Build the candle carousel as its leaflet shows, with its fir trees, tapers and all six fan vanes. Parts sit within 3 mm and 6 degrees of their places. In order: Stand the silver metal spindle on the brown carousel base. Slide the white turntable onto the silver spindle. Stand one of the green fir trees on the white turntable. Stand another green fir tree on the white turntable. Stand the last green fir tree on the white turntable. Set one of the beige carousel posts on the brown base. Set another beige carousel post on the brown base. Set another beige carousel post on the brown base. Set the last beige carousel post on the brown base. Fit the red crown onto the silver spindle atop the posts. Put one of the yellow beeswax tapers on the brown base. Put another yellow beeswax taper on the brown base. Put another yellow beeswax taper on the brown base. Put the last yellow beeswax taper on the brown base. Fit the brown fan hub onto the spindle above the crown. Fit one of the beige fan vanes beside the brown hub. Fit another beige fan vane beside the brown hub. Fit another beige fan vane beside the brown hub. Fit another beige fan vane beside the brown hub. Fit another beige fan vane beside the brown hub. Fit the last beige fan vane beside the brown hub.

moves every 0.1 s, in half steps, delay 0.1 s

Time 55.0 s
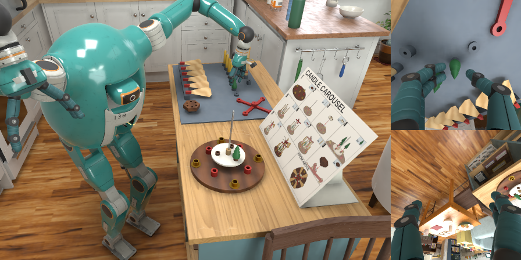C536 R418594382528594481557500582126t500425646i512574647m488574647e333569399 L546666577489599509439500421037t500528646i512473647m488474647e497582613

L500522500
L500514500
hold
hold
Lt500496500i500504500m500505500
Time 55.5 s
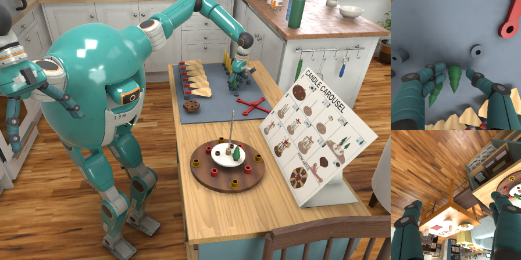C536 R418594382528594481557500582126t500425646i512574647m488574647e333569399 L546670577489599509439500421035t500527646i512474647m488475647e498581612

Lt500495500i500505500
Lt500495500i500505500m500505500
Lt500495500i500505500m500505500
Lt500495500i500505500m500505500
Lt500495500i500505500m500505500
Lt500495500i500505500m500506500
